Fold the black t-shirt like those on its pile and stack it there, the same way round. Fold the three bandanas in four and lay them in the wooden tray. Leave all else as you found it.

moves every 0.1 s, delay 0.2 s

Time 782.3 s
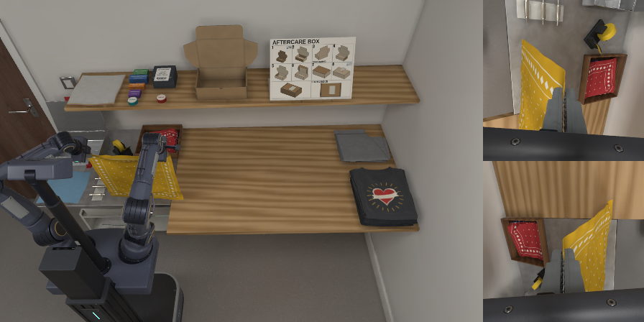C549 R404809533501588548498548412002e398767427 L312809535501588547502453588002e247766464

R500515527 L500515528e497506531
R500514530500500500500 L500514530e497508534
R500513529 L500514529
R500512527 L500512527
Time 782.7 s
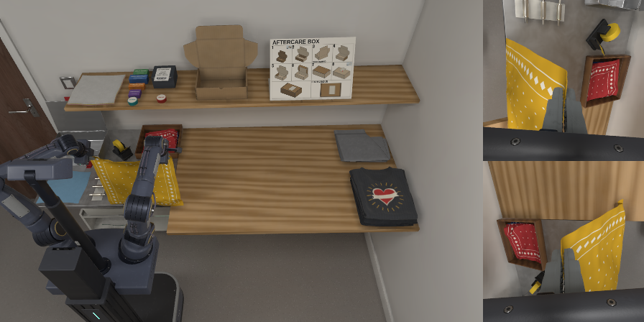C549 R404816538501588547498547412002e400766433 L312816541501588547502453588002e247767470

R500512527 L500512527
R500511527 L500511526
R500511526 L500511526
R500510526 L500510526
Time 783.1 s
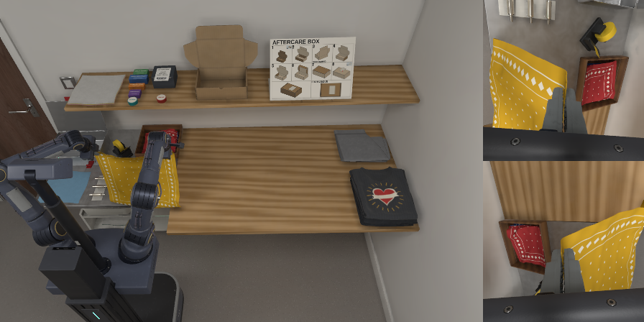C549 R404822551501588547498547412002e404765445 L313822553501588547502453588002e247770483

R499510526 L499510526
R499511526 L499511526
R500511526 L500512526
R500512526 L500512526
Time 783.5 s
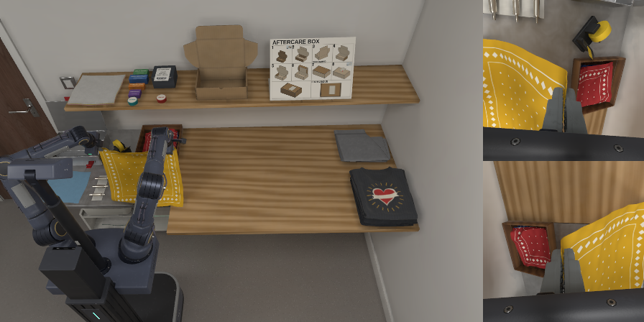C549 R404827563501588547498547412002e407766457 L313827565501588547502453588002e249774492

R500512525 L500512526
R500512526 L499512527e504515523
R500512529 L500513528
R500513530 L500513530
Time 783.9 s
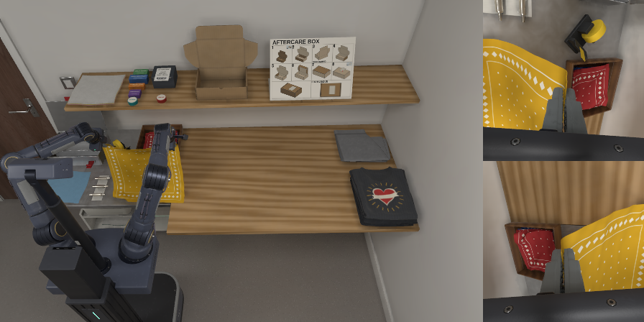C549 R405832574501588547498547412002e410768469 L313832577501588547502453588002e251778501

R500513529 L500512529
R500514527 L500513527
R499515525 L499515524
R500516520 L499517520
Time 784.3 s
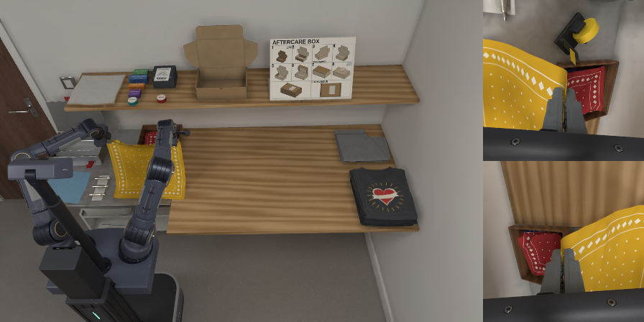C549 R405838587501588547498547412002e411773483 L314838590501588547502453588002e254785511

R500518515 L500518515500500499500
R500521510 L500521510
R499523506 L499524506
R499523503 L499523503
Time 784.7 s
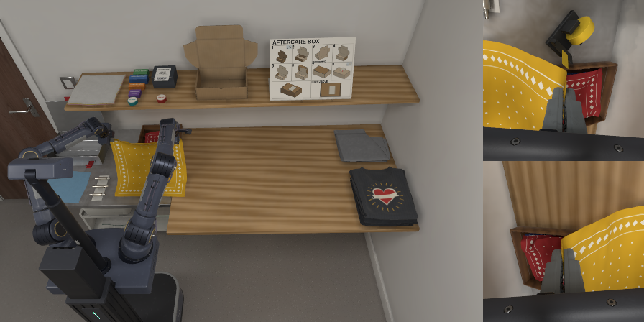C549 R405845597501588547498547412002e411777492 L314845599501588547502453588002e257790517

R500522501 L499521501e498511508
R500517500 L499517500
R499511499 L500512500
R499504499 L500505499
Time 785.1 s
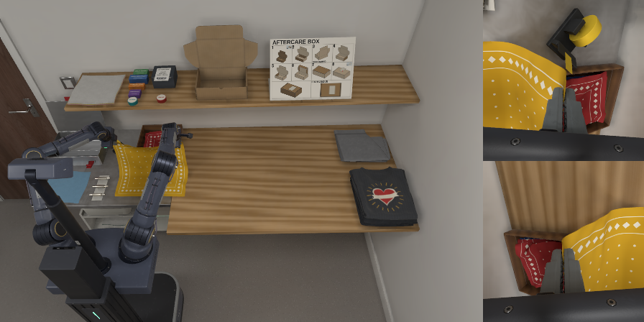C549 R405856599501588547498547412002e412780496 L314855601501588547502453588002e256794520

hold
hold
hold
hold
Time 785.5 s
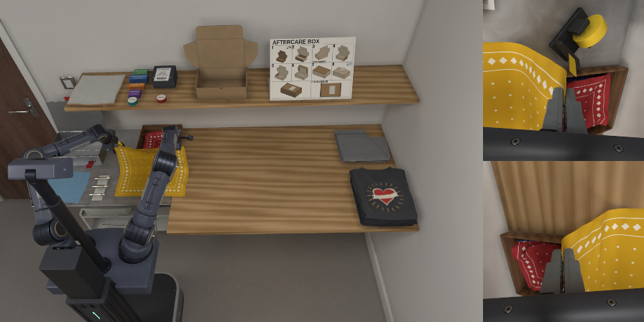C549 R405859599501588547498547412002e412781497 L314859601501588547502453588002e256796521

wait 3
R500502497500500500500 L499501497
R500505495 L499504495
R501508492 L499508492
R502511489500500500500 L499511490
R502514485 L499514486
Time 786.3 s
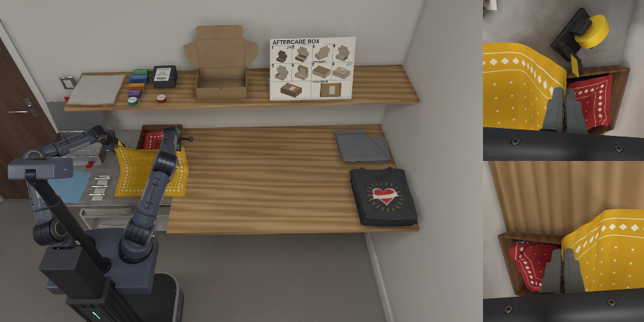C549 R405860598501588547498547412002e412781497 L314860600501588547502453588002e256795520

R502515483 L499515482501500500500
R501514480501500500500 L500514479
R500513478 L500513479
R500512479501500500500 L499513479
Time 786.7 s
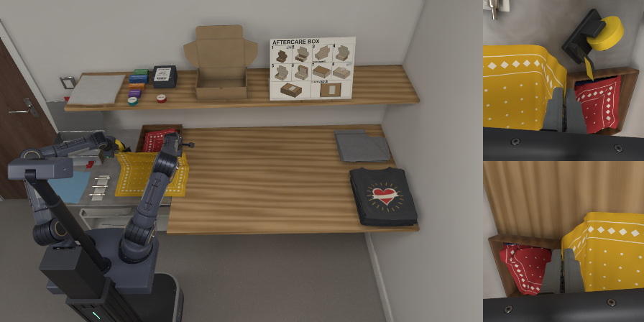C549 R406867592501588547498547412002e413780495 L313867594501588548502452588002e254794519

R500514479501500500500 L499514479501500500500
R500514479502500500500 L499514479502500500500e497497497
R500514480 L500514480502500500500e498499498
R500515481502500500500 L500516480502499500500e500499499
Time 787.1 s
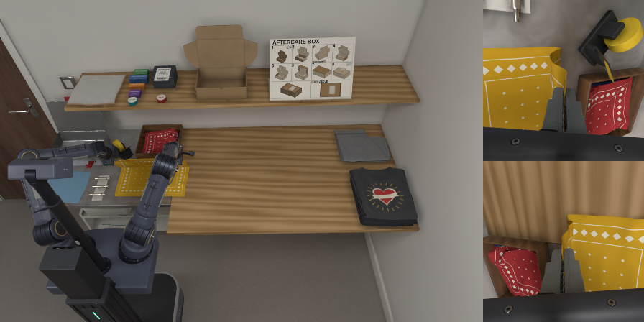C549 R406873583501587549498549413002e413778490 L313873585501587549502451587002e253792516

R499515481502500500500 L500516481502499500500
R499516480502500500500 L500516481502500500500
R499516481503500500500 L499516481502500500500
R500516482503500499500 L499516481503500500500
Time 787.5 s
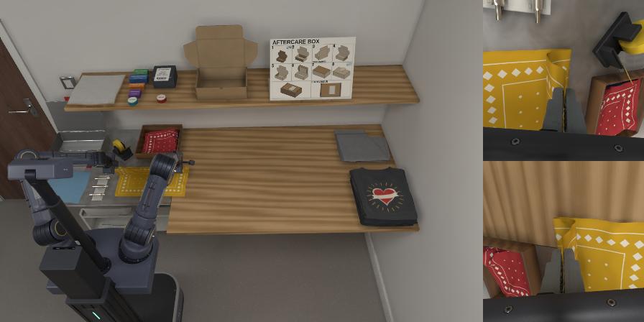C549 R406879575501586551498551414002e412776488 L313880577501586552502448586002e252791515

R499516483503500499500 L499516482503500500500
R499518482503500500500 L500517482503500500500
R499518482503500500500 L500518483503500500500
R500517483503500500500 L500518483503500500500
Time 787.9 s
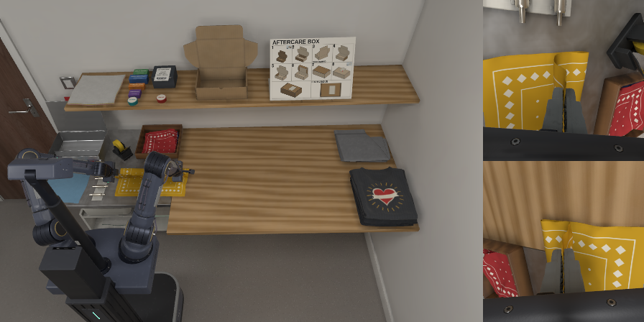C549 R406887568501584555498555416002e407774490 L313887570501583555502445583002e254790516

R500517483503500500500 L499517483503500500500
R500518484503500500500 L499518484503500500500
R500518484503500499500 L499519484503500500500
R500519484504500499500 L500520484503500500500
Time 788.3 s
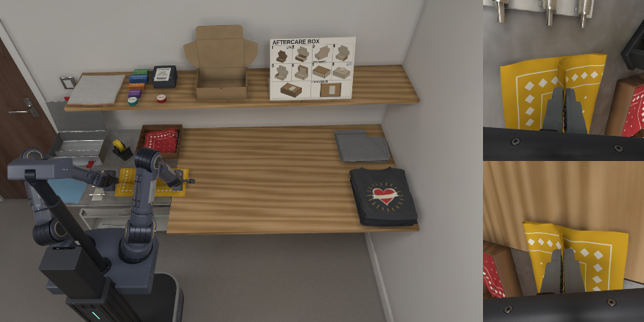C549 R406895561501581558498558419002e396774497 L313895563501581559502441581002e256793519

R500518485504500500500 L500518486504500500500
R500518488504500500500 L500517488504500499500e503521514
R501516491504500500500 L500515491504500499500e502521513
R500511495503500500500 L499511495503500500500
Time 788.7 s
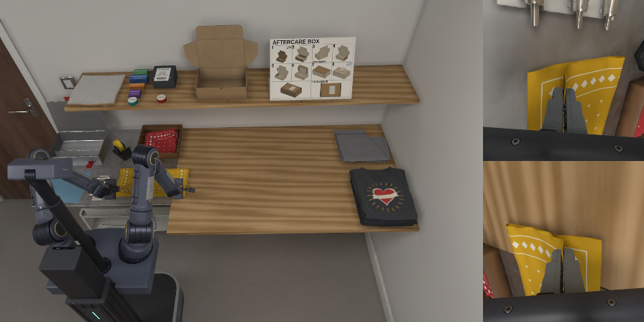C549 R405902555501579562498562421002e390780507 L313902558501578562502438578002e258800524

R499507497502500500500 L500508496502500500500
R499504498 L500504497
R499501498
hold
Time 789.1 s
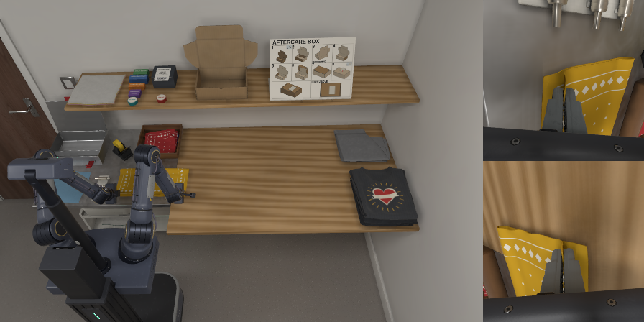C549 R406908553501576565498565424002e389786513 L313908555502576565502435576002e259806528

hold
R500499499500500500515 L500499500501500500515
hold
hold
hold
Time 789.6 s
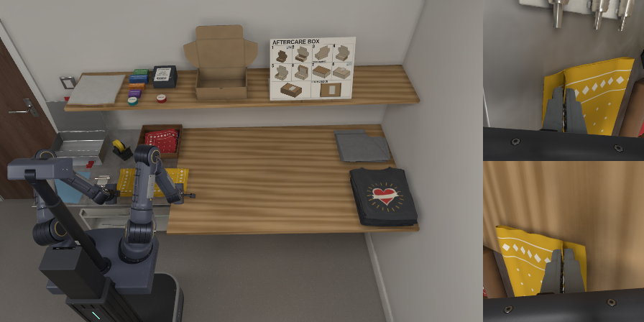C549 R406908553501576565498565424002e389787514 L313908555502575566502434575002e259807528

hold
hold
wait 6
R500497498501500500500 L499497497499500500500
R500493496 L499494494
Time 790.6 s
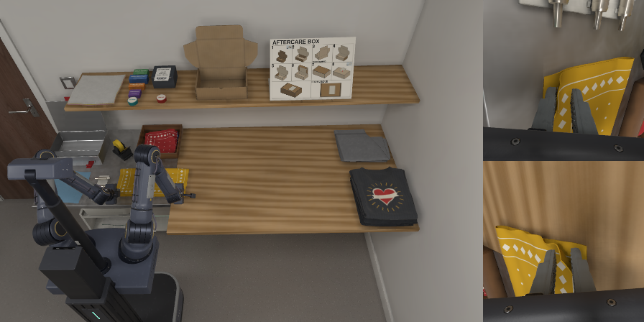C549 R406908553501576565498565424017e389787514 L313908555502575566502434575017e259807529

R500488493500500500500 L500489491499499500500
R500484490498500500503 L500485490498499500503
R500479490496500500500 L499479490496500500500
R500474493495500499504 L499474493495500500504
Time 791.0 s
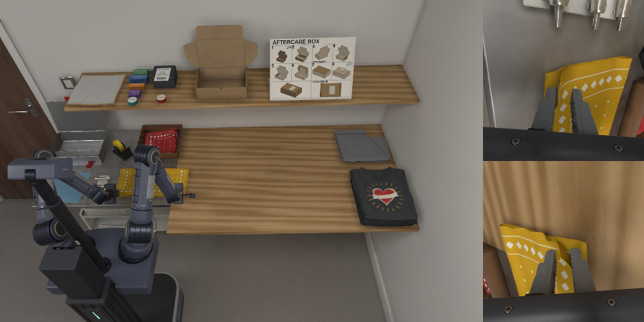C549 R406905551501576565498565424017e390784511 L313905553501576565501435576017e259804527

R499475497494498498500 L500475496494498499500
R498481499493495498503 L502481498493495497503
R497485504493492496500 L505486499493491495500
R495488507493490495503 L507489499493488494503
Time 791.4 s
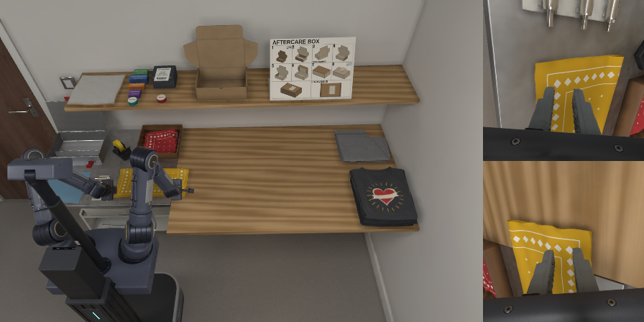C549 R405895548501581559501559419024e392774497 L312895550501581558499442581024e257794520

R493491509494490495500 L509492500494488494500
R494493510495491495500 L509494501495490495500
R493493512495492495503 L509494500495490495503
R491492515495491495500 L511494501495489494500
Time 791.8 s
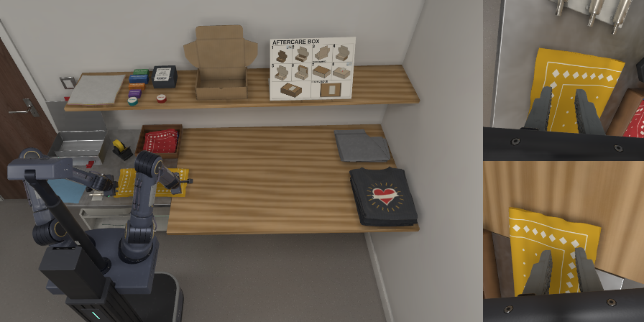C549 R403891552499586551516550415027e399770487 L316891550499587550481451585027e256790516

R488492518494489495503 L514494501494488493503
R485494519493488495500 L516495501493487493500e504508508
R484495520493488494503 L516496501493486493503
R484496519494488494500 L515498501493486493500
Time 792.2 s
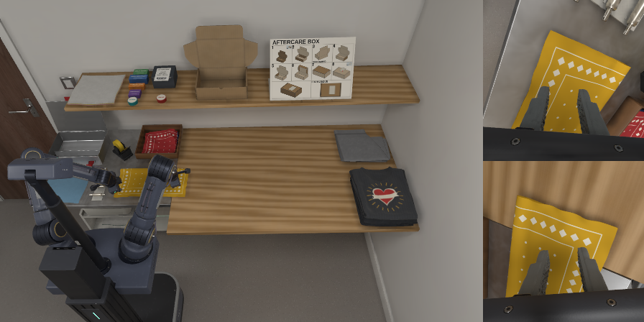C549 R400888559500590543532541414033e411774485 L321889551499591542463460584033e258790517

R485497516494488495500 L514498501494487493500
R485498515494487496500 L514499501495487494500
R485499516494485497505 L514499501495486496505
R486500517495485497500 L513500500495486497500
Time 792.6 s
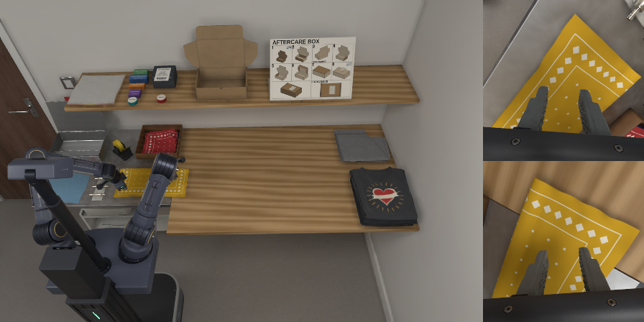C549 R394887567500594534550529418036e413778491 L328888552500594533443473578036e260793520

R485500517495485497500 L513500500496486496500
R484500517495485497500 L513500500496487496500
R484500517494484497504 L514500500495486496504
R484500517494485497500 L514500501496487496500
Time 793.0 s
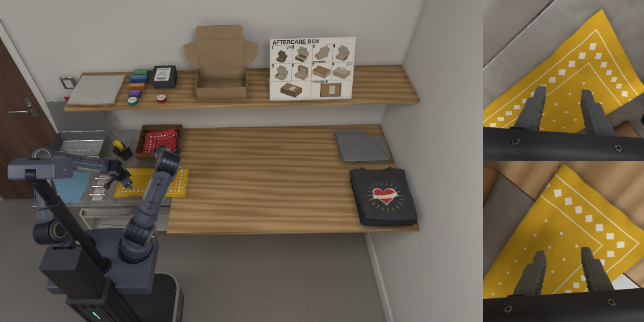C549 R388887575498597525568520429041e414784499 L334888552499596526427481566041e265796523

R483500516494485497503 L514500501496486496503e509510507
R482500514495485497500 L513500501496486496500
R481500513495485497500 L515501500495486496500
R481501511495485497500 L515501500495487496500
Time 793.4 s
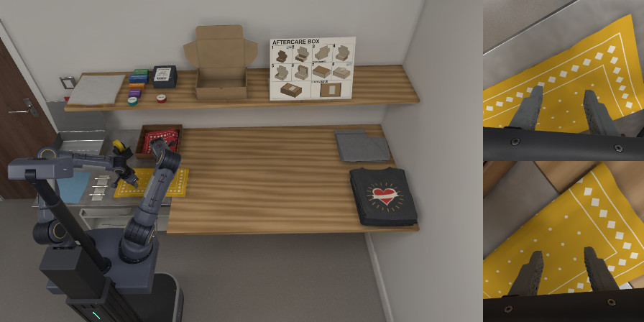C549 R381887582497599515583511445048e413791509 L340888553500598520414490550048e270798525

R479502509495484497504 L515502501495486497504
R478503507495485498500 L515503501496486498500
R477505506495485499500 L516505500496486498500
R477509506495484499500 L517507501496486499500
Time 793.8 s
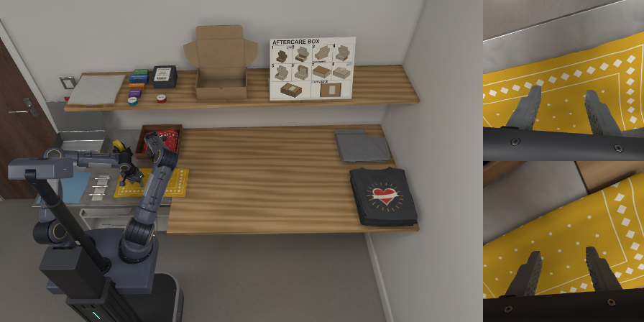C549 R373888587499600507594504465052e407798517 L347889553501599512405497532052e274802528

R477511506496485499504 L517509501496487499503
R479511505497487499500 L516509501496488499500
R483510503497489500500 L512508501497490499500
R487507502498492500500 L509506500498493500500
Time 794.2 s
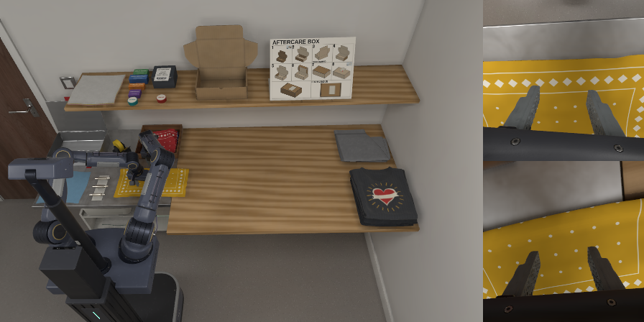C549 R363892590499600500599501487056e401806525 L354893554501600506401500513055e282806530

R492504501499495500500 L505504500499495500500
R495501500 L502501499e501506503
R498500499500499500500
hold
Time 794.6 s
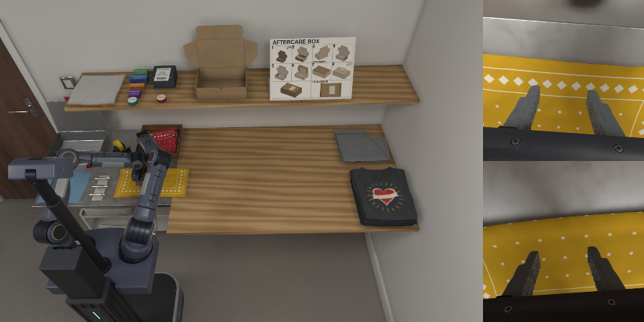C549 R359895591499600497600501497056e396811529 L357895554500600503400500502055e287809531

hold
R500501499 L500501499
R500503499 L500503499
R499506499 L500506500
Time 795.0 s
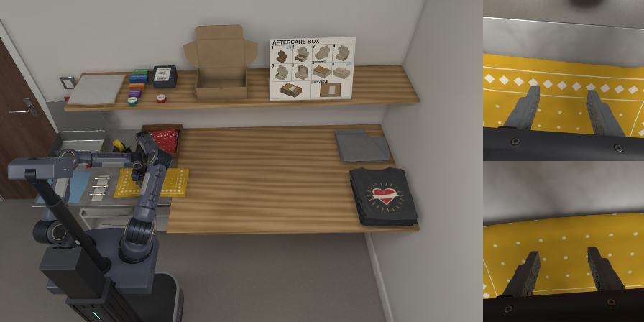C549 R359895591499600496600501498056e396811529 L358895554500600503400500502055e287809531

R499508500 L500508500
R500510500 L500510499
R500511499500500499500 L500512499
R500513499 L500513499
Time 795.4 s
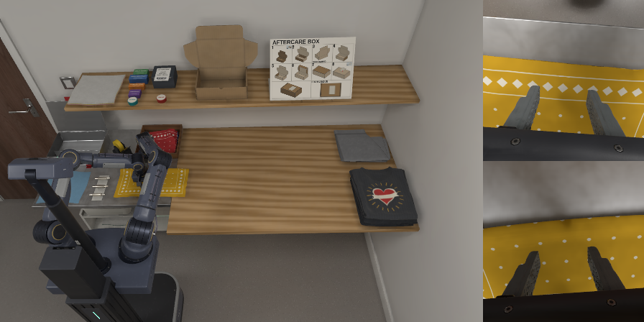C549 R358899592499600496600501498056e396813529 L358899554500600503400500502055e287811532

R499513499 L499513500
R500513499 L499513500
R500512499 L500512500
R500511499 L500511499
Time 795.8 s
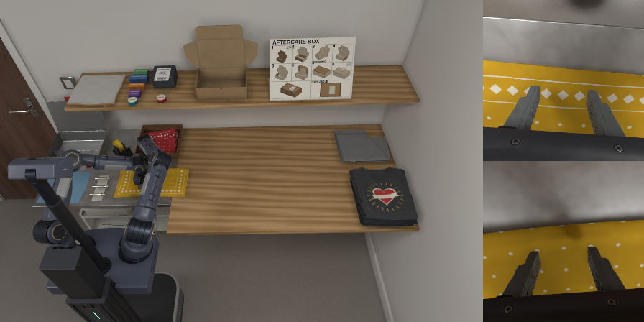C549 R359904592500600496600500498056e395815531 L358904555500600503400500502055e289813532

R500509500 L500509499
R500506499 L500506500
R500504499 L500504500
hold
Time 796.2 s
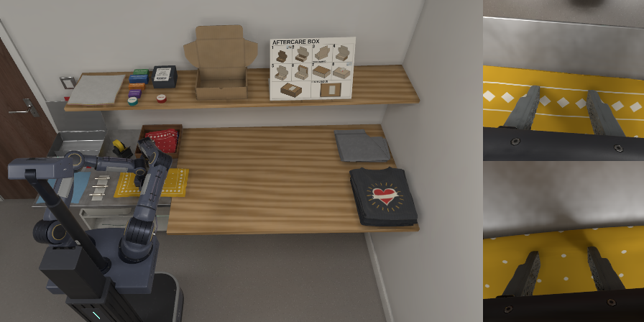C549 R359909592500600496600500498056e395818532 L358909555500600503400500502055e290816533

hold
hold
R499500499 L499500499
R499501499 L499501499
R499502499 L499503499
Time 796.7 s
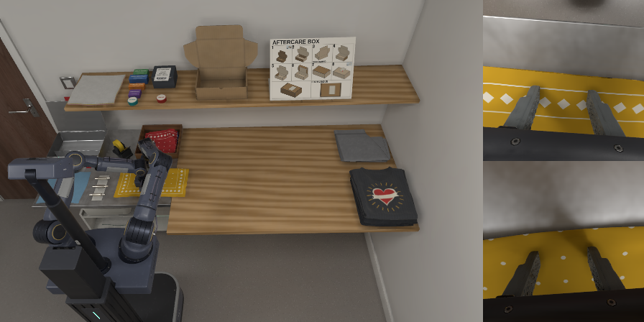C549 R359910592500600496600500498056e395819532 L358910555500600503400500502055e290817533

R500503499 L499503499
R500503499 L500502499
R500503499 L499503499
hold
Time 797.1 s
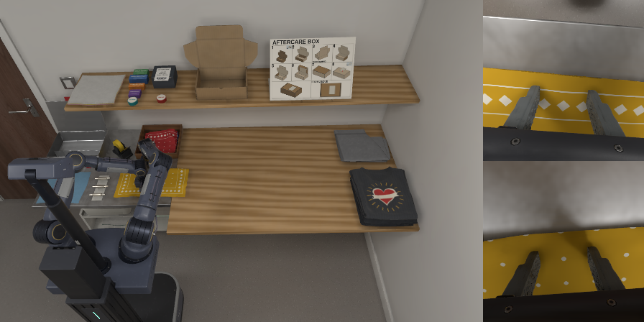C549 R359911592500600497600500498056e394819532 L358911555500600504400500502055e290817534

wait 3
R500503499500500500490 L499502499499500500492
R500502499500500500490
R500502499500500500490
hold
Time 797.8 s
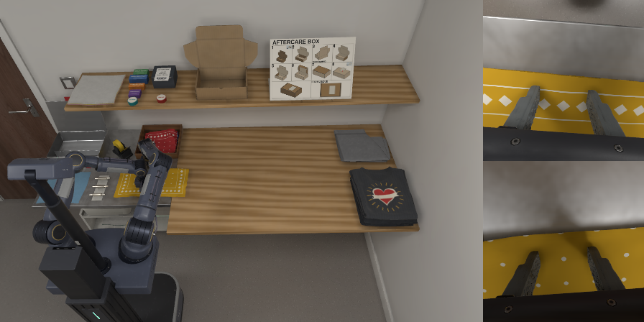C549 R359911592500600497600500498056e394819532 L358911555500600503400500503055e290817534

R500502498500500500490
R500502498500500500503
R500502498499500499503 L500502499501500500494
hold
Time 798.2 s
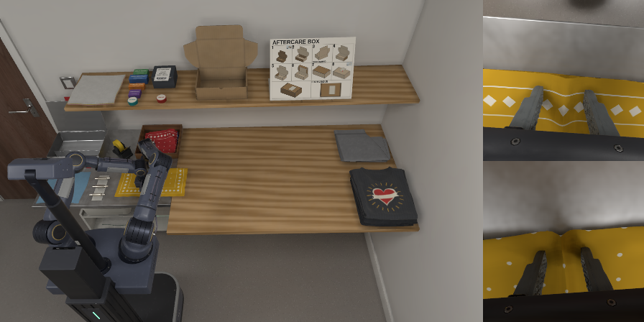C549 R359911592500600497600500498039e395819532 L358911555500600503400500503047e290817534

hold
hold
R500502499500500500500
hold
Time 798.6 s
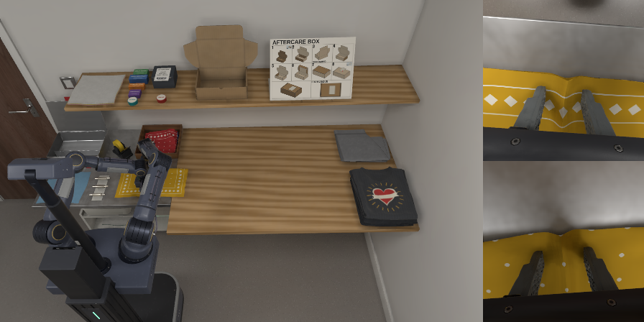C549 R358911592500600497600499498042e394819532 L358911555500600503400500503041e291817534

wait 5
R501503498
R501502498
hold
hold
hold
hold
R500503499
hold
hold
R501502498
hold
hold
hold
hold
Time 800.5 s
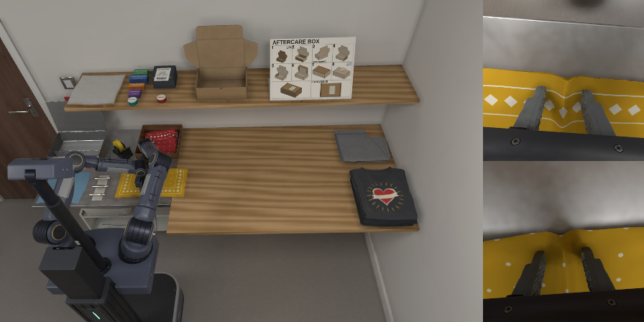C549 R359911592500600497600500498042e394819532 L358911555500600503400500503041e291817534

hold
R500503498
hold
hold
hold
hold
R501502498
hold
hold
hold
R500503499
hold
hold
R500502498
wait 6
R500503498
hold
hold
hold
R500502498
R500502498499500500490 L499502499500500500492
R500503498499500500490
R500502498500500500490
hold
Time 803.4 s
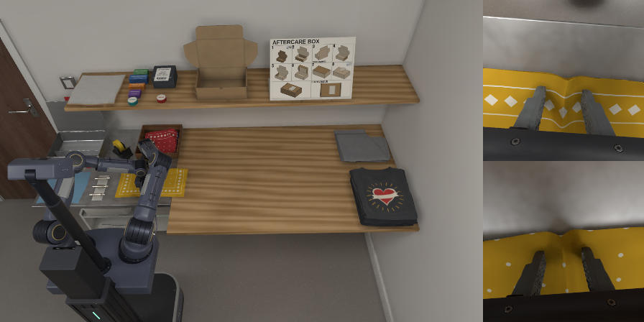C549 R359911592500600497600500498042e394819532 L358911555500600503400500503041e291817534

R501503499
hold
R500502498499500500495 L500502499500500500493
hold
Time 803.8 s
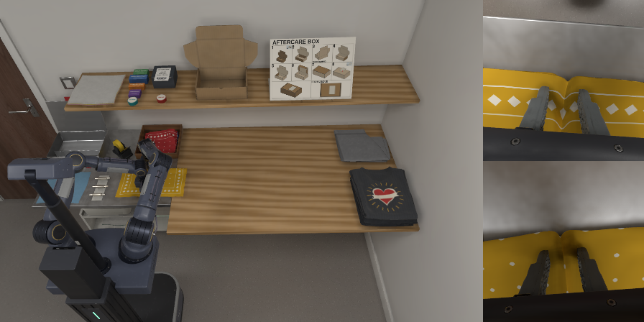C549 R359911592500600497600500498032e394819532 L358911555500600503400500503033e291817534

R500503498
L499502499
R500502498500500499492 L499502499500500499493
hold
L499502499500500500500
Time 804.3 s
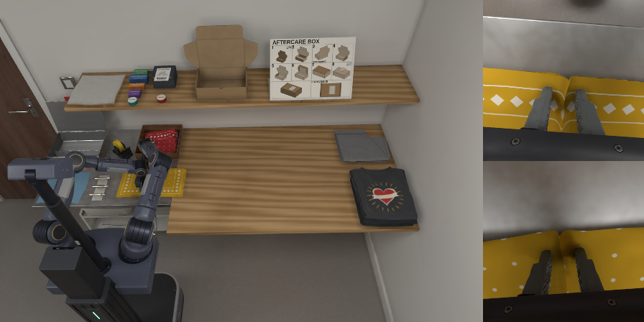C549 R359911592500600497600500498028e394819532 L358911555500600503400500503027e291817534

hold
R500503499499500500493 L500502499500500500492
hold
R501502498500500500500
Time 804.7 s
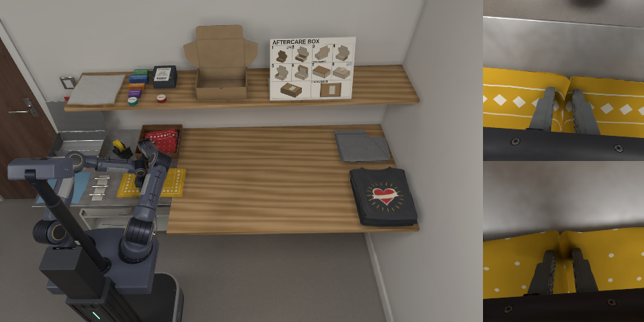C549 R359911592501600497600499498020e394819532 L358911555501600503400500503020e290817534

L499503499
R500502499500500500495 L499502499500500500495
hold
R500503498
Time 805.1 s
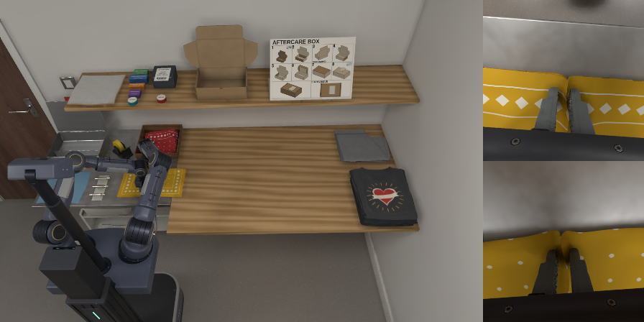C549 R359911592500600497600500498013e394819532 L358911555501600503400501503013e290817534

hold
R500502499499500500495 L500502499500500500495
hold
L499503499
R500503498
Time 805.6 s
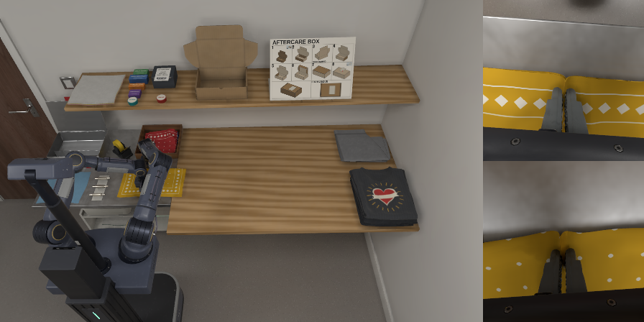C549 R359911592500600497600500498004e394819532 L358911555501600503400501503003e290817534

L499502499
R500502499
hold
hold
hold
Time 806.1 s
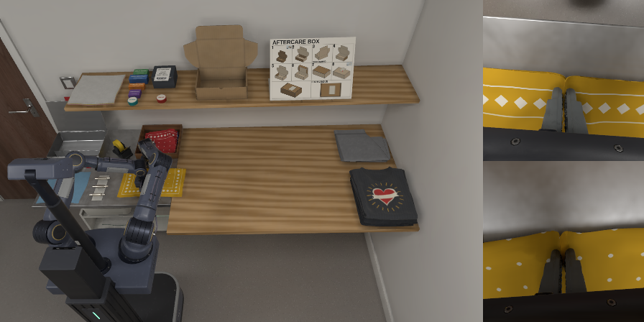C549 R359911592500600496600500498004e394819532 L358911555501600503400501503003e290817534

hold
R500500498 L499500499
R500498498 L499498499
R500493499 L499493499
R500488499 L499488499
R499484499501500500500 L500485499500499501500
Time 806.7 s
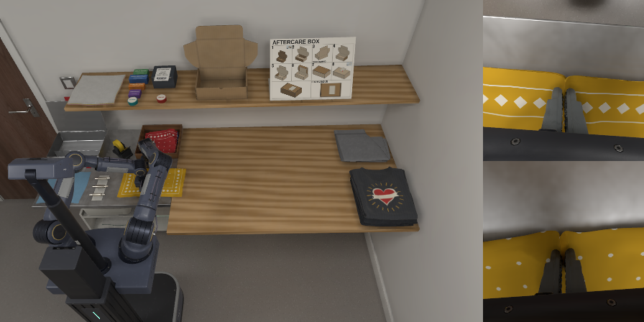C549 R359911592500600496600500498004e394819532 L358910555501600503400501503003e290817534

R499483498 L500483499
R500482498 L500482499
R500482499 L499482498
R499482499 L500482498
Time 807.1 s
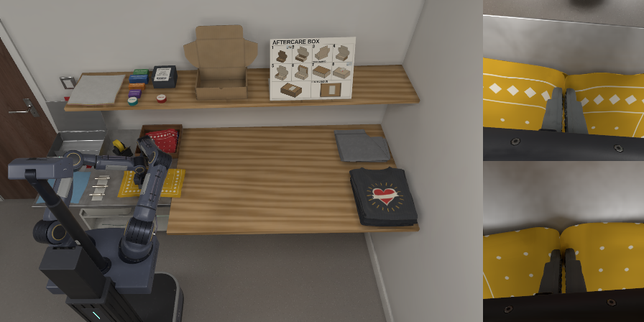C549 R359904592500600497600500498004e395816531 L358904555500600503400500502003e290814532

R499482498 L500483498
R499483498 L499483498
R500482498 L499483498e496495498
R500483497 L499483497e496495498
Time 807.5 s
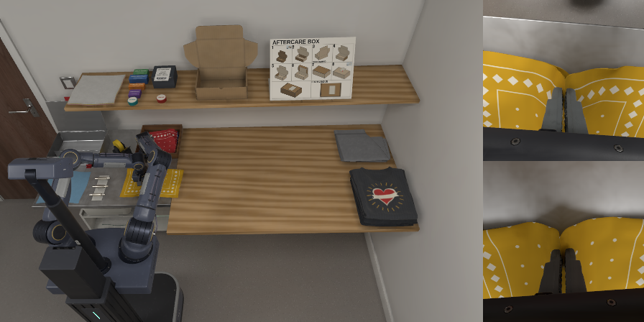C549 R359897591500600497600500498004e395812529 L358897554500600503400500502003e289809531

R500483497 L499483498e497495498
R499485497 L500484497
R499487497 L500487497
R499490498 L500490498
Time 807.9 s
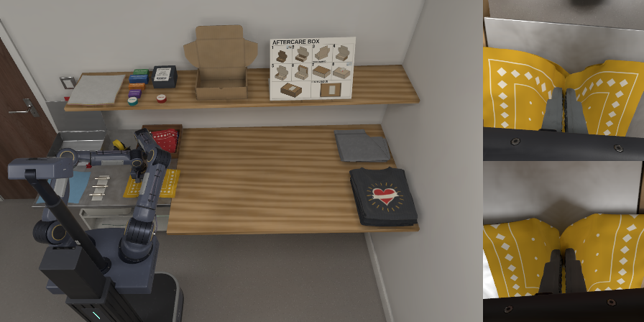C549 R359890591500600497600500498004e396808527 L358890554500600503400500502003e287806529

R500493498 L499493499
R500496498
hold
R499499499
